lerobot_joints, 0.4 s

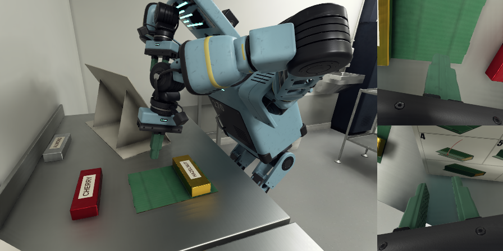R joints 153 15 -83 102 -69 88 -126, 412 26 240, 23 16 -96, 59 -81 0, 31. L joints -11 132 44 118 104 -64 147, 489 265 78, 22 -1 -98, 98 0 22, 0. Torso joints 370. Base. Camera 596 773 371, -35 -86 -38, -93 37 1
{"right_j1.pos": 152.8, "right_j2.pos": 15.2, "right_j3.pos": -83.0, "right_j4.pos": 101.8, "right_j5.pos": -68.7, "right_j6.pos": 88.2, "right_j7.pos": -125.6, "right_grip.pos": 29, "left_j1.pos": -11.4, "left_j2.pos": 131.8, "left_j3.pos": 43.8, "left_j4.pos": 118.3, "left_j5.pos": 103.9, "left_j6.pos": -64.1, "left_j7.pos": 147.1, "left_grip.pos": 0, "t1.pos": 369.6, "forward.pos": 0.0, "left.pos": 0.0, "turn_left.pos": 0.0}

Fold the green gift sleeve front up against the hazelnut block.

{"right_j1.pos": 146.7, "right_j2.pos": 6.3, "right_j3.pos": -82.5, "right_j4.pos": 105.4, "right_j5.pos": -80.1, "right_j6.pos": 73.4, "right_j7.pos": -133.5, "right_grip.pos": 0, "left_j1.pos": -13.7, "left_j2.pos": 134.3, "left_j3.pos": 44.1, "left_j4.pos": 116.5, "left_j5.pos": 100.4, "left_j6.pos": -60.4, "left_j7.pos": 149.5, "left_grip.pos": 0, "t1.pos": 369.5, "forward.pos": -0.1, "left.pos": 0.1, "turn_left.pos": 0.0}
